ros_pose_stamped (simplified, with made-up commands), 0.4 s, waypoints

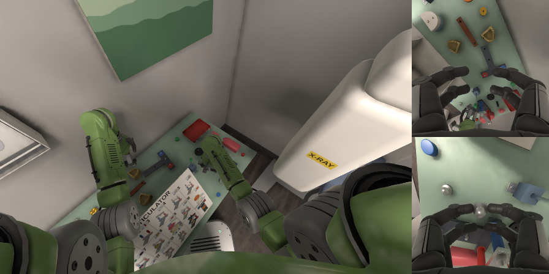R 446 -76 864, 1 0 -100, 48 88 0, 20, tips 19 -17 130, 18 19 130, -18 13 128, -18 -13 128. L 450 292 1064, 0 0 -100, 99 16 0, 37, tips 18 26 130, 18 -26 131, -18 -26 130, -18 26 130. Base. Head -7 56. Camera 103 -8 1683, 56 -7 -83, -12 -99 0
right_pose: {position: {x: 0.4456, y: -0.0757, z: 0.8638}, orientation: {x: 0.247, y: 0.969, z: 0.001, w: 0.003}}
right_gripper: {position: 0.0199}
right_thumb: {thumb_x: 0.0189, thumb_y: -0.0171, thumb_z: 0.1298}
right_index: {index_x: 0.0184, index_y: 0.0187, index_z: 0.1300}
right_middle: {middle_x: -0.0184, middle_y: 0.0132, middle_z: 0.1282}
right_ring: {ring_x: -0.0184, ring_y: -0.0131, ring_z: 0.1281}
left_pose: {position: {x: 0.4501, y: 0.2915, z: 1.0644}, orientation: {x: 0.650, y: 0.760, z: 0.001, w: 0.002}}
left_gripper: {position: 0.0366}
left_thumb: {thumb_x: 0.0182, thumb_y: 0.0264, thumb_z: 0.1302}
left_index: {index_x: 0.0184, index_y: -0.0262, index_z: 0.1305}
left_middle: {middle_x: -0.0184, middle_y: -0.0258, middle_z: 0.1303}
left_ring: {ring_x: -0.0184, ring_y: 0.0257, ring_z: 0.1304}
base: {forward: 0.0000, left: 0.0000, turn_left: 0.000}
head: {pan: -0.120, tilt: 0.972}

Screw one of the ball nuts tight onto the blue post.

right_pose: {position: {x: 0.4509, y: -0.0738, z: 0.8908}, orientation: {x: -0.061, y: 0.998, z: 0.001, w: -0.001}}
right_gripper: {position: 0.0052}
right_thumb: {thumb_x: 0.0189, thumb_y: -0.0117, thumb_z: 0.1274}
right_index: {index_x: 0.0184, index_y: 0.0093, index_z: 0.1259}
right_middle: {middle_x: -0.0184, middle_y: 0.0081, middle_z: 0.1259}
right_ring: {ring_x: -0.0184, ring_y: -0.0080, ring_z: 0.1258}
left_pose: {position: {x: 0.4504, y: 0.2920, z: 1.0639}, orientation: {x: 0.650, y: 0.760, z: 0.001, w: 0.002}}
left_gripper: {position: 0.0363}
left_thumb: {thumb_x: 0.0182, thumb_y: 0.0256, thumb_z: 0.1294}
left_index: {index_x: 0.0184, index_y: -0.0257, index_z: 0.1299}
left_middle: {middle_x: -0.0184, middle_y: -0.0253, middle_z: 0.1300}
left_ring: {ring_x: -0.0184, ring_y: 0.0259, ring_z: 0.1304}
base: {forward: 0.0001, left: -0.0001, turn_left: 0.000}
